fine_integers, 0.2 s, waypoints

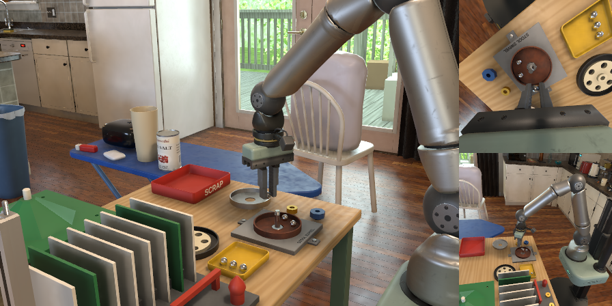R 453 -74 95, 0 -1 -100, 46 89 0, 15. Base. Camera -58 817 533, 54 -78 -32, -83 -56 -2
45322,-7382,9534,7499,30472,-82,1465,0,0,0

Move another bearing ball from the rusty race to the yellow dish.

45283,-3777,12534,5500,30953,22,1166,0,12,0
